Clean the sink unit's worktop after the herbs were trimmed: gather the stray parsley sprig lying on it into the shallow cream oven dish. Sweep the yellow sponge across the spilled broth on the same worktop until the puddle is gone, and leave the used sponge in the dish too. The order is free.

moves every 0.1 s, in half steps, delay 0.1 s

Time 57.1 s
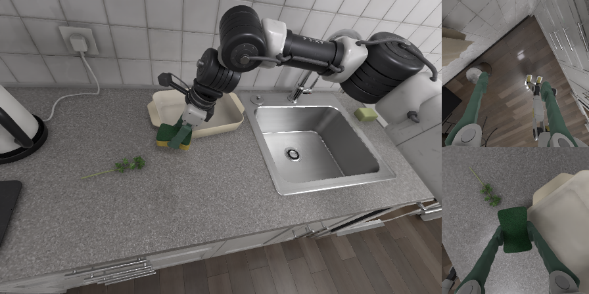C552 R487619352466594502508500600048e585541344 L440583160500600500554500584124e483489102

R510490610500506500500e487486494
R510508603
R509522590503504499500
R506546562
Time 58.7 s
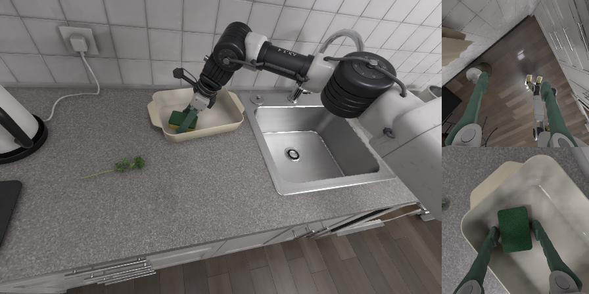C552 R490637381466594504512500599080e579550342 L440583160500600500554500584124e483490102

R500488500
R500470500
R498442499
R498424496
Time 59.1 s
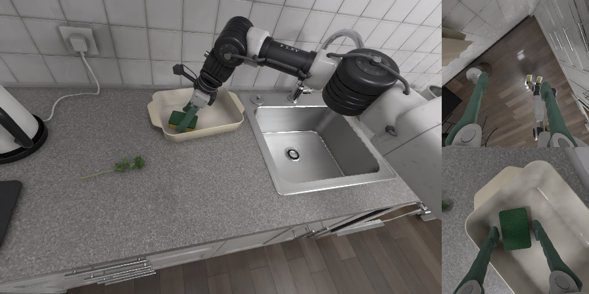C552 R490632381466594504512500599080e579548342 L440583160500600500554500584124e483490102

R488424482500494500500
R479440464500486500494e486458488
R462470438500478500500
R448494419500470500500
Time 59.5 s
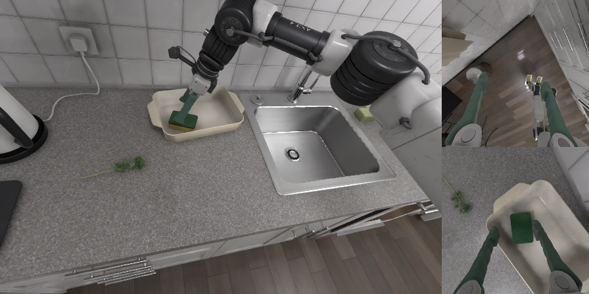C552 R487618376465594502506500600080e578540340 L440583160500600500554500584124e483489102

R443512409501466498500
R440510406500466500500
R439512404498466499500
R442514408500466500500
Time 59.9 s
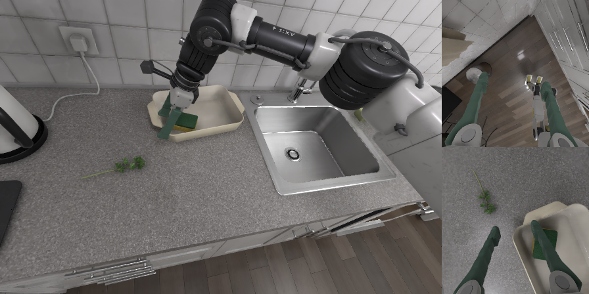C552 R474620357467594494481500598074e569539335 L440583160500600500554500584124e483489102

R446512415500468500500
R454510428499472502500
R467506449499480502500
R482504469500488500500
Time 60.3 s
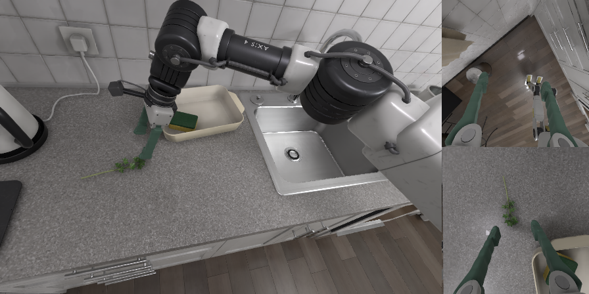C552 R464622340469594486460500592074e557541324 L439583160500600500554500584124e483489102

R493502486
hold
hold
hold
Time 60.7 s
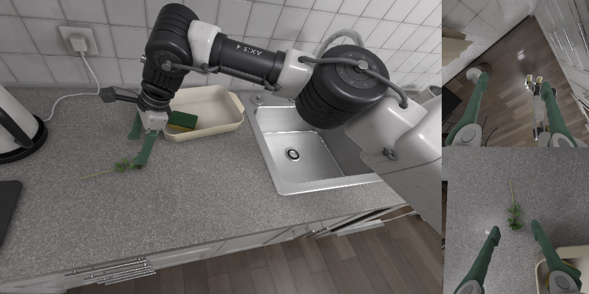C552 R462622337469594485457500590074e554541321 L440583160500600500554500584124e483489102

hold
hold
hold
R501500503
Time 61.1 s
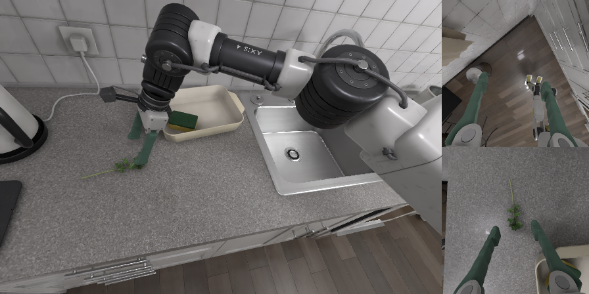C552 R462622337469594485457500590074e554541321 L440583160500600500554500584124e483489102

Re504494501
hold
hold
R495510497
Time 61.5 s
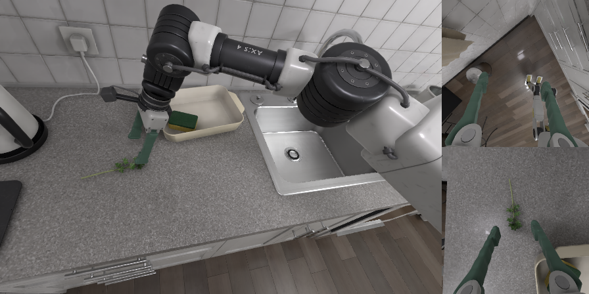C552 R462622337469594485457500590074e555540322 L440583160500600500554500584124e483489102

R490524493
R482546490
R473560489
R475562488
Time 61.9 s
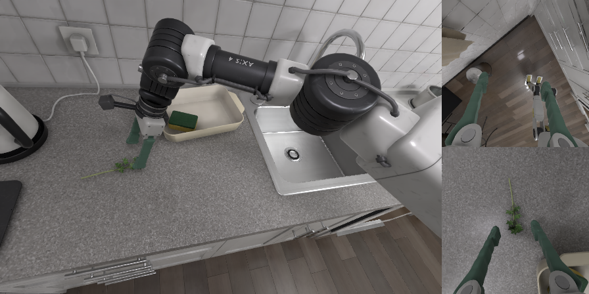C552 R459629336469594485457500590074e552544319 L440583160500600500554500584124e483489102

R481552489502502501500
R487538494
R492524497
R496514499
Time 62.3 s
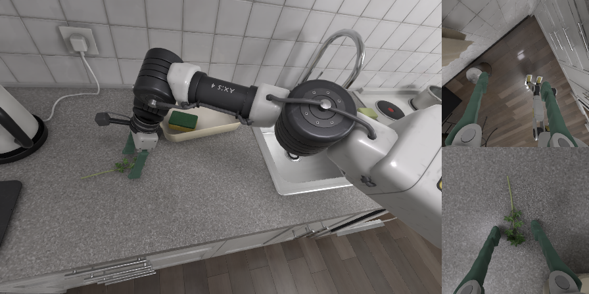C552 R456639334469594486458500591074e547552313 L440583160500600500554500584124e483489102

R499504502500500500500
hold
R499504502500500500490
R499504502500500500490
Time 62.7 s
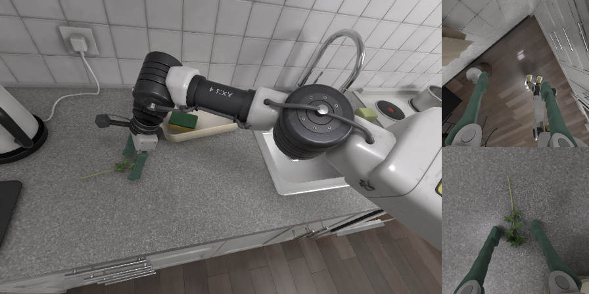C552 R456640334469594486458500591074e546553312 L440583160500600500554500584124e483489102

R499504502500500500490
hold
R499504502500500500490
R499504502500500500479
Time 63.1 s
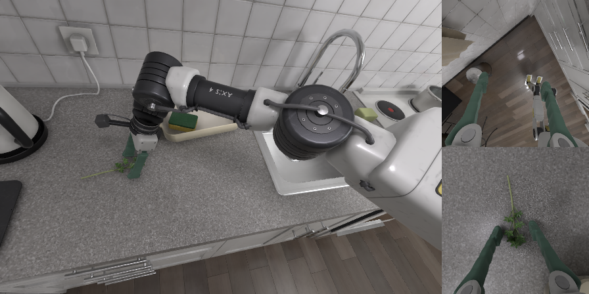C552 R456640334469594486458500591062e546553311 L440583160500600500554500584124e483489102

hold
hold
R500502500
R500494500
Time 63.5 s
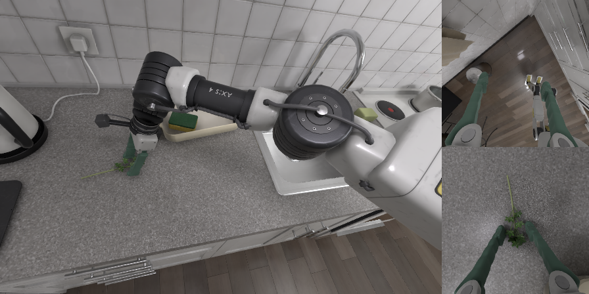C552 R456640334469594486458500591047e546553311 L440583160500600500554500584124e483489102

R500482500
R500462500
R500450500
R500454500
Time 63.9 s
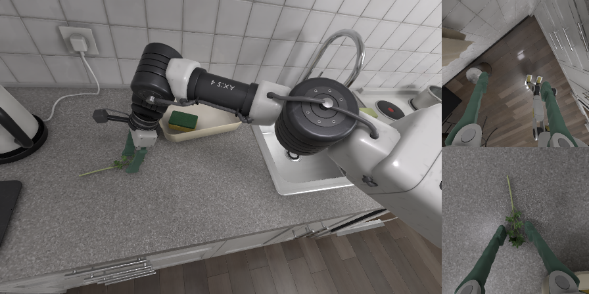C552 R455635334469594486458500591044e546551312 L440583160500600500554500584124e483489102

R500470500
R500488500
R500496500
hold
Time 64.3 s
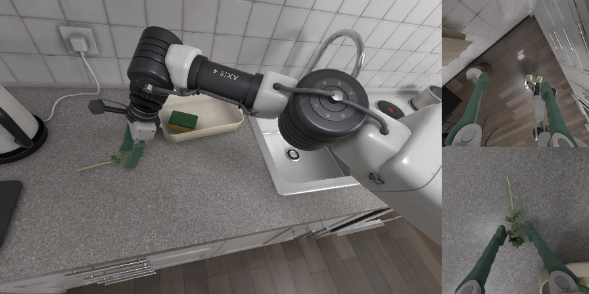C552 R455629334469594486458500591044e546547312 L440583160500600500554500584124e483489102

hold
R500500500
R501500503
R508496510500502500500 L500500500
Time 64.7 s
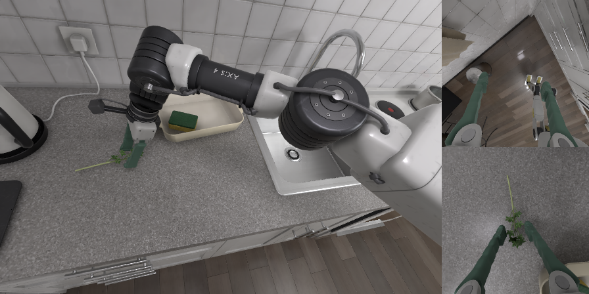C552 R456629334469594486458500591044e546546312 L440583160500600500554500584124e483489102

R519490522
R537480542500506500500
R553474560500508500500
R565468572499510502500
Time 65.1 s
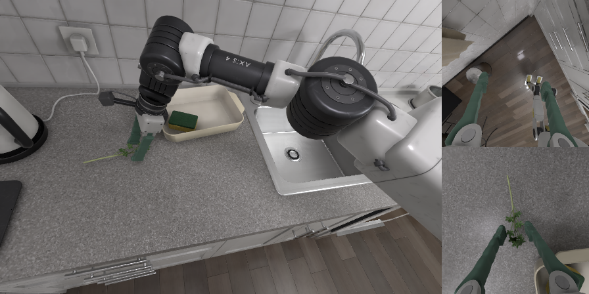C552 R461626340469594487461499592044e551544318 L440583160500600500554500584124e483489102

R570466579498510499500e567470562
R572468582498512499500e564472552 Le500500500
R573476581498512499500
R571478584500510500500
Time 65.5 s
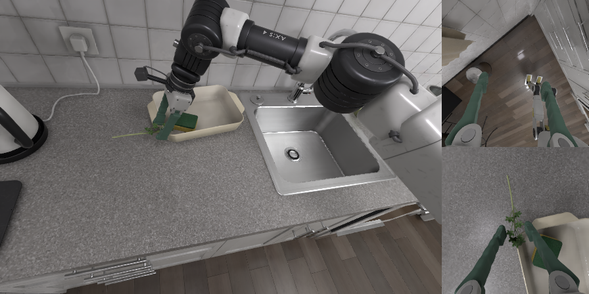C552 R476619357467594489468500595044e565539331 L440583160500600500554500584124e483490102

R577496586501510498500
R573496588500512500500
R574502586500512500500
R576504585500512500500
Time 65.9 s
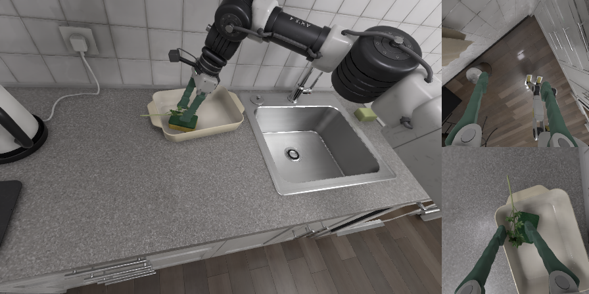C552 R492618376467594492476500597044e577538339 L440583160500600500554500584124e483489102

R574506584501512498500
R569512580501512498500
R560522569500510500500e515514510
R541546547500506500500e513524509
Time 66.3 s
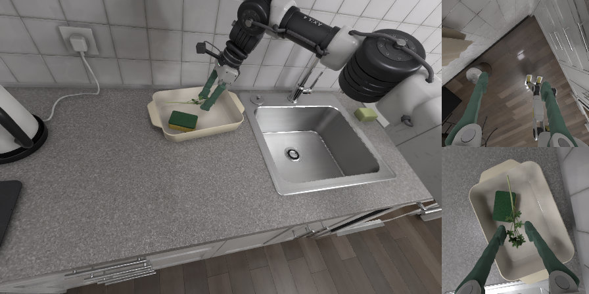C552 R507620393466594495485500599044e583539343 L440583160500600500554500584124e483489102

R523568527501504498500
R508574510
R501562503
R497542501
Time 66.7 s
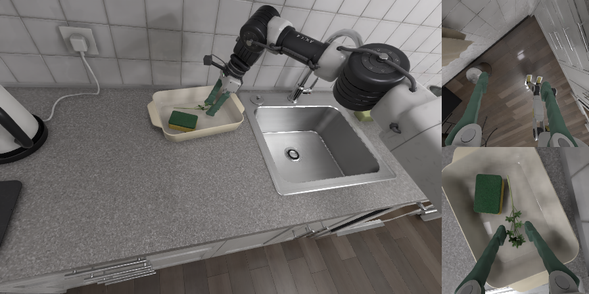C552 R512633398467594495487500599044e584546344 L440583160500600500554500584124e483489102

R500528500500500500516
R500514500
hold
hold
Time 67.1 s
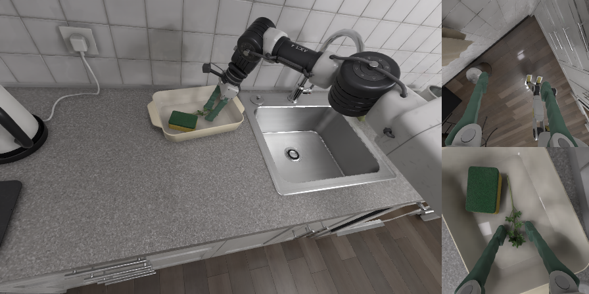C552 R511638398467594495487500599050e583551344 L440583160500600500554500584124e483489102

hold
hold
R500500500
hold
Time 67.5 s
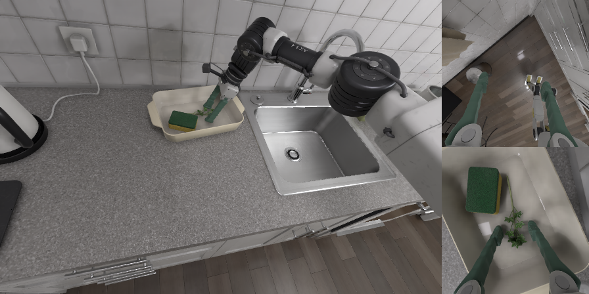C552 R511638398467594495487500599060e583551344 L440583160500600500554500584124e483489102

hold
hold
hold
R498500499
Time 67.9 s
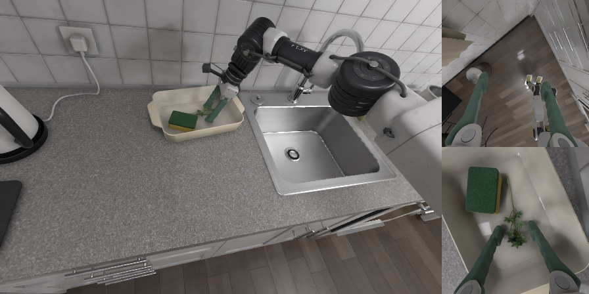C552 R511638398467594495487500599060e583551344 L440583160500600500554500584124e483489102

hold
hold
hold
R501488498
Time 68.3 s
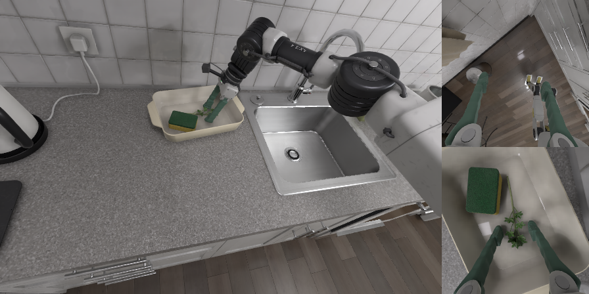C552 R511638398467594495487500599060e583551344 L440583160500600500554500584124e483489102

R501474498
R501450498
R506432494
R513420485
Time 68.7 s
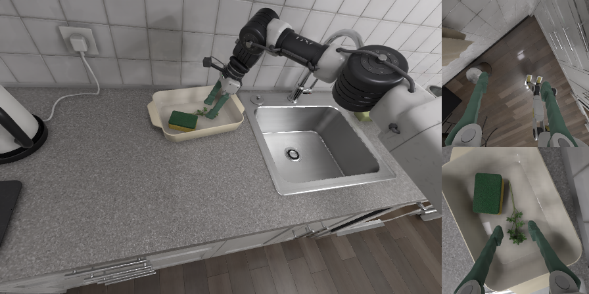C552 R511631398466594495487500599060e584547345 L440583160500600500554500584124e483489102

R525426471500500500540
R536448457499500502540
R545468448499500502540
R550478440498500499540
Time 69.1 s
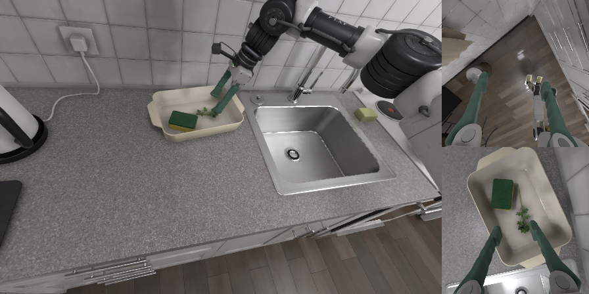C552 R517617391466594496487500599072e599539349 L440583160500600500554500584124e483489102

R552478434498498499540
R555480429498498499531e588496509
R553482432e583494505
R547486440e565492500
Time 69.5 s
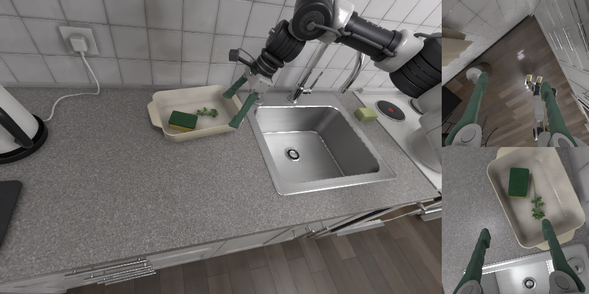C552 R528613377466594497487499599124e620538353 L440583160500600500554500584124e483489102

R534492457e542496499
R520496475e524498500
Re506496499
R499500497
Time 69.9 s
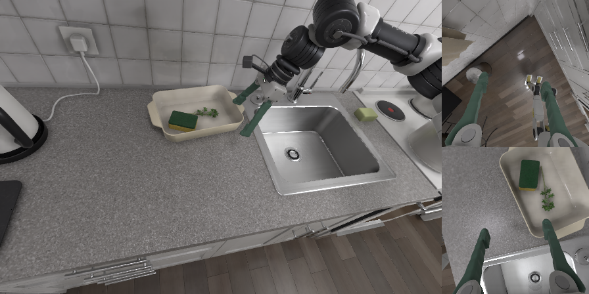C552 R535611369466594496487499599124e630538353 L440583160500600500554500584124e483489102

hold
hold
hold
hold
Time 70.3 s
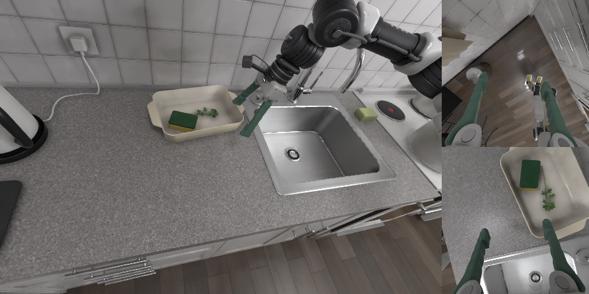C552 R535611369466594496487500599124e630537353 L440583160500600500554500584124e483489102

hold
hold
hold
hold
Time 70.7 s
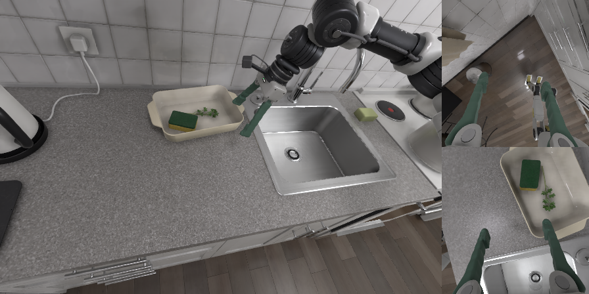C552 R535611369466594496487500599124e630537353 L440583160500600500554500584124e483489102

hold
hold
hold
hold
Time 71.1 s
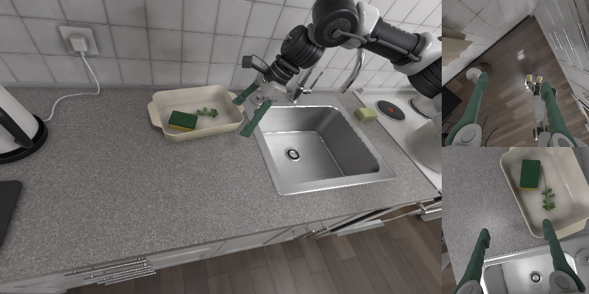C552 R535611369466594495487500599124e630537353 L440583160500600500554500584124e483489102

hold
hold
hold
hold
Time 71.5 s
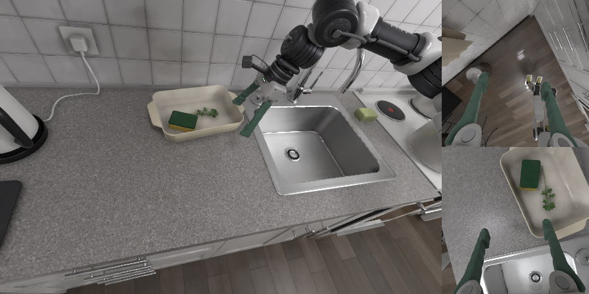C552 R535611369466594495487500599124e630537353 L440583160500600500554500584124e483489102

done
